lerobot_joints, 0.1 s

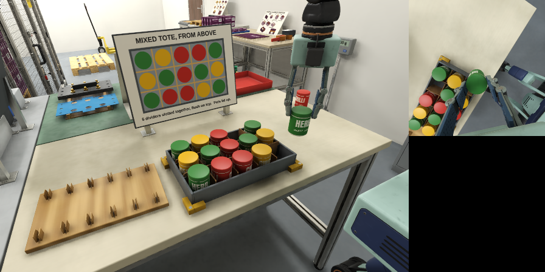R joints 6 8 5 130 -3 42 46, 376 -15 166, 0 -2 -100, -70 -71 1, 53. Torso joints 375. Base. Camera -17 454 436, 77 -35 -53, -43 -90 -4
{"j1.pos": 5.8, "j2.pos": 8.0, "j3.pos": 4.7, "j4.pos": 129.6, "j5.pos": -2.9, "j6.pos": 42.3, "j7.pos": 45.8, "grip.pos": 38, "t1.pos": 374.8, "forward.pos": 0.0, "left.pos": 0.0, "turn_left.pos": 0.0}

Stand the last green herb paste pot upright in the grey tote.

{"j1.pos": 1.0, "j2.pos": 8.7, "j3.pos": 7.2, "j4.pos": 129.7, "j5.pos": -2.9, "j6.pos": 41.7, "j7.pos": 53.0, "grip.pos": 31, "t1.pos": 374.8, "forward.pos": 0.0, "left.pos": 0.3, "turn_left.pos": 0.0}
